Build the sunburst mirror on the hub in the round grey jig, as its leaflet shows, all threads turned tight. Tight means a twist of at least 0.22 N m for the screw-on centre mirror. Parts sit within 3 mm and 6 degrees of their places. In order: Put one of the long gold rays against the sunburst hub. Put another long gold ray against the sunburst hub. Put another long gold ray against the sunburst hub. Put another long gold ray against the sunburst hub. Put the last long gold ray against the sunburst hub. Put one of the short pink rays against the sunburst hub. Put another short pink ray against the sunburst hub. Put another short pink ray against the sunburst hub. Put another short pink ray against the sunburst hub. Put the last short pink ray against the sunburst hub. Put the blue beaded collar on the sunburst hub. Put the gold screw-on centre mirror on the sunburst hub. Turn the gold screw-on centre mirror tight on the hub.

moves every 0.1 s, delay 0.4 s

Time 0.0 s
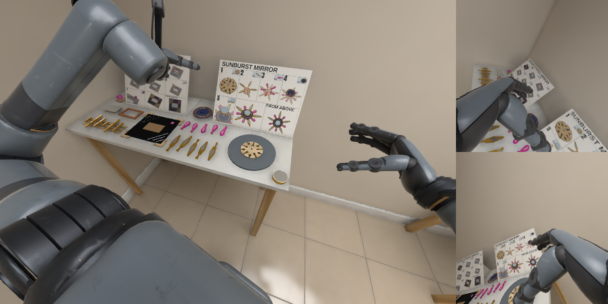C548 R570569316428536559554478581096t517487622i529606624m506607625r482607621e599605193 L462545379549544575586490449096t517513622i529394624m506393625r482393621e389563297

hold
R500497500 L500497500
R500491500e500491500 L500491500e500491500
R500483500e499482499 L500483500e500483500
R500476499e500477500 L500477499e500477500
R500473499e503476502 L500473499e500475502
R500475500e502478502 L500475500e500477502
R500479501e500480500 L500479500e500480500
R500481500e499480499 L500481500e500480499
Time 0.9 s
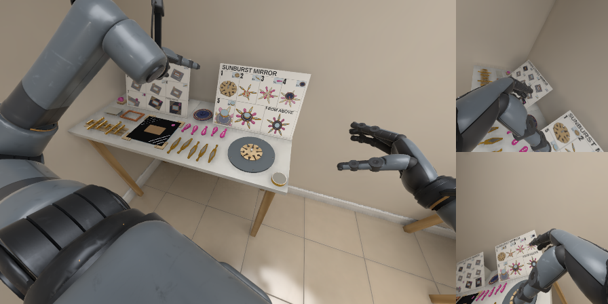C548 R570569316428536559554478581096t517487622i529606624m506607625r482607621e599606193 L462545379549544575586490449096t517513622i529394624m506393625r482393621e389564298

R500482500e499480498 L500482500e500480499
R500487500e497483497 L500487500e499484498
hold
hold
hold
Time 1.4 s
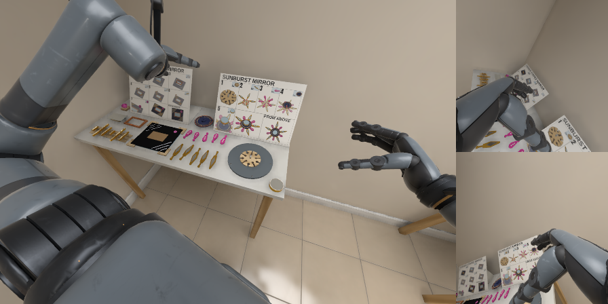C548 R570568316428536559554478581096t517487622i529606624m506607625r482607621e600605193 L462543378549544575586490449096t517513622i529394624m506393625r482393621e389563298

hold
hold
L499501500
L495515503496498498500
L485544506489493494500e495510488
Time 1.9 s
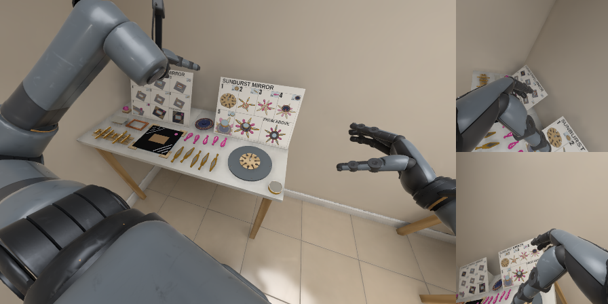C548 R570569316428536559554478581096t517487622i529606624m506607625r482607621e599605192 L462545379549544575586490449096t517513622i529394624m506393625r482393621e389563297

L471578507482487490500e494516478
L460603499477482488500e491519468
L454612485475478488500e491518463
L454604473477478491500e493515463
L463580470482481494500e495510469
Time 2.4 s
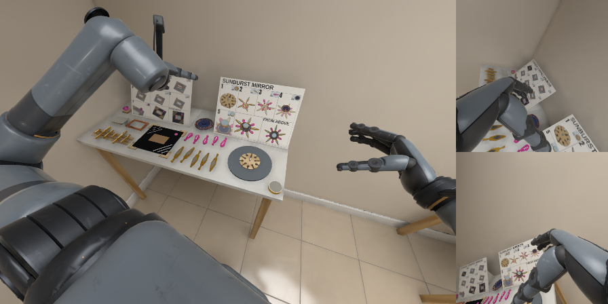C548 R570569316428536559554478581096t517487622i529606623m506607625r482607621e599605193 L455564381546551572589476461096t517513622i529394624m506393625r482393621e387568292

L478546478489488497500e498505482
L491519490495495499500e500501494
Le499498500
L500499500499500500500
hold
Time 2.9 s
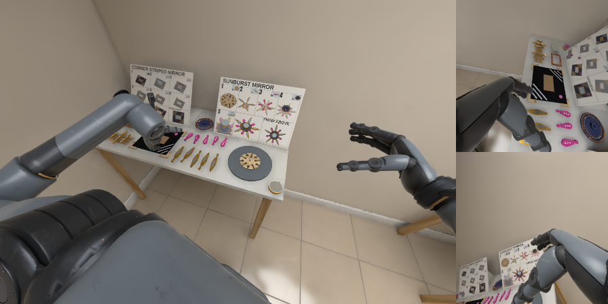C548 R571569316428536559554478581096t517487622i529606623m506607625r482607621e599605193 L436611370532569565589455503096t517513622i529394623m506393625r482393621e385575276

hold
B500500504
L501500500 B500500511
B500500521
L499500500 B500500529
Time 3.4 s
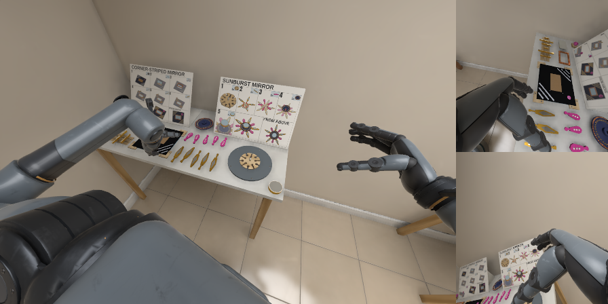C548 R570569316428536559554478581096t517487622i529606623m506607625r482607621e599605193 L434613369531570564589455506096t517513622i529394623m506393625r482393621e384574274

B500500537
B500500543
R499500500 L499500499 B500500550
B500500556
B500500562
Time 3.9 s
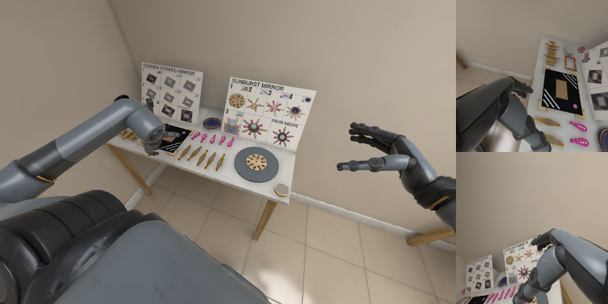C548 R570569316428536559554478581096t517487622i529606623m506607625r482607621e599605193 L434613369531571564589455506096t517513622i529394623m506393625r482393621e384574275

B500500567
L499500500 B500500572
R499499501 L499500500500499500500 B500500576
B500500578
R500500500 B500500580
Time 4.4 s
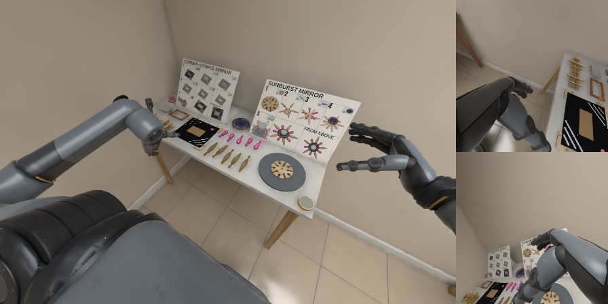C548 R570569316428536559554478581096t517487622i529606623m506607625r482607621e599605193 L434613368531570564589455506096t517513622i529394623m506393625r482393621e384574274

B500500583
B500500584
B500500584
B500500582
B500500581
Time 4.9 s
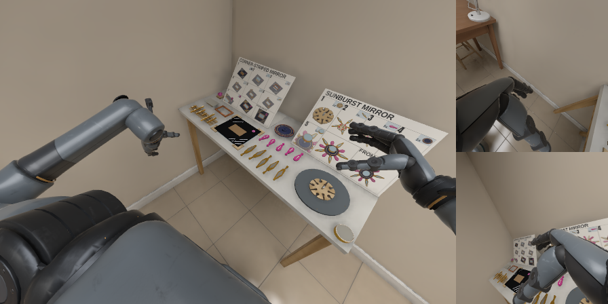C548 R570569316428536559554478581096t517487622i529606623m506607625r482607621e598605190 L434613368531571564589455507096t517513622i529394623m506393625r482393621e386574277

B500500579
B500500576
B500500571
B500500566
B500500561
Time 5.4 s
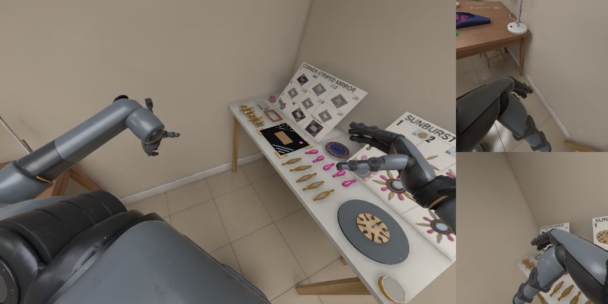C548 R570569316428536559554478581096t517487622i529606623m506607625r482607621e599605190 L434613368531571564589455507096t517513622i529394623m506393625r482393621e386574277

B500500555
L501499500 B500500548
B500500541
R501500499 L501500500 B500500534
B500500527
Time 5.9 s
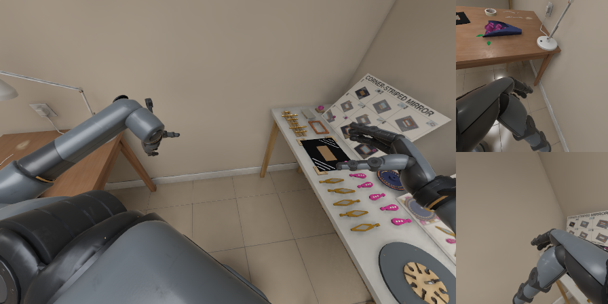C548 R570569316428536559554478581096t517487622i529606624m506607625r482607621e599605191 L434613368531570564589455507096t517513622i529394623m506393625r482393621e385574276

L501500500 B500500519
B500500510
R501500499 L501500500500501500500 B502500503
B508500500
B518500499
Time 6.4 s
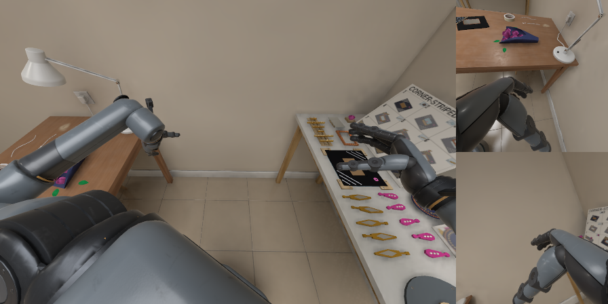C548 R570569316428536559554478581096t517487622i529606623m506607625r482607621e599605192 L434613368531570564589455507096t517513622i529394623m506393625r482393621e385574275

B529500499
B539500499
L502501503 B548500500
B555500500
B560500500
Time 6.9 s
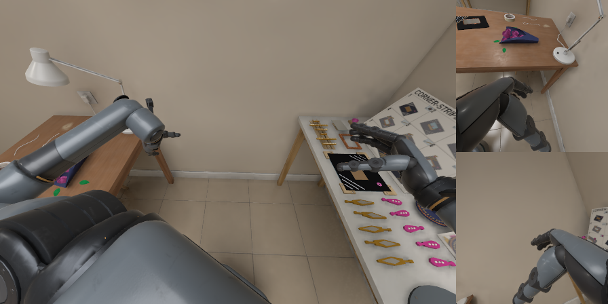C548 R571569316428536559555477581096t517487622i529606624m506607625r482607621e600605194 L435613369532570564589454506096t517513622i529394623m506393625r482393621e385574276

B565500500
B566500500
B567500500
B565500500
B561500500
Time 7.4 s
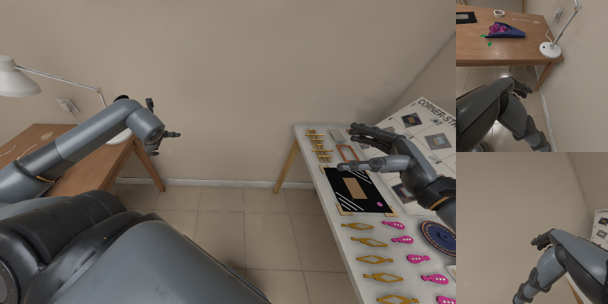C548 R571569316428536559555478581096t517487622i529606624m506607625r482607621e598605190 L434613369532570564589455506096t517513622i529394623m506393625r482393621e382574272

B555500500
B548500501
B540500501
B530500500
B520500500
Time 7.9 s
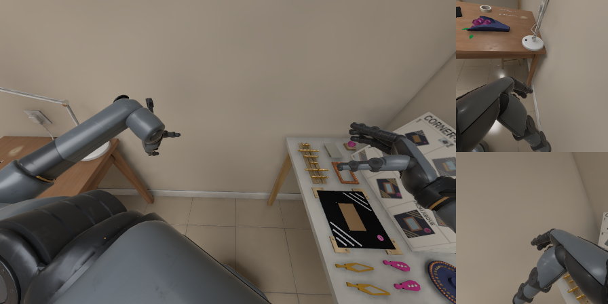C548 R570569316428536559554478581096t517487622i529606623m506607625r482607621e597604190 L434613368531571563589455506096t517513622i529394623m506393625r482393621e382574271

B509500500
B502500497
B499500489
B499500479
L502500501 B500500470
